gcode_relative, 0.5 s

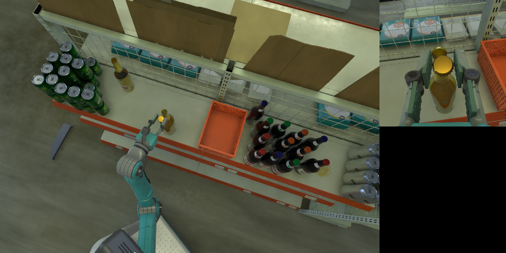R 778 494 1246, 87 39 -29, 41 -91 -1, 29. Camera 673 187 2171, 19 21 -96, 76 -65 0

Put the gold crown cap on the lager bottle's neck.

G91 G1 X-1.0 Y1.9 Z0.0 A-0.6 B-0.2 C-0.2 S0.3
